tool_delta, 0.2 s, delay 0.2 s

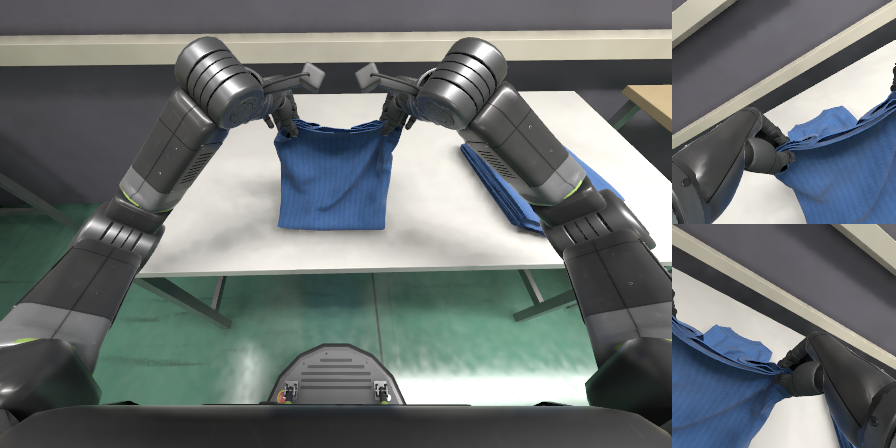R 101 304 438, -16 95 26, 6 -25 97, 0, tips 16 41 124, 23 53 126, 3 49 126, -12 46 122, -27 49 109. L -87 304 441, 17 95 25, 4 25 -97, 0, tips 16 -38 125, 22 -52 126, 3 -51 127, -12 -47 122, -28 -49 109. Base. Head 0 52. Camera 535, 0 83 56, 100 0 0

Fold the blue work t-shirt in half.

R500498499500500500500t506541475i495472486m502486492r500501500l500500500 L500501499500500500500t506455474i496527487m502515491r500500500l500500500 B530498498 E500500
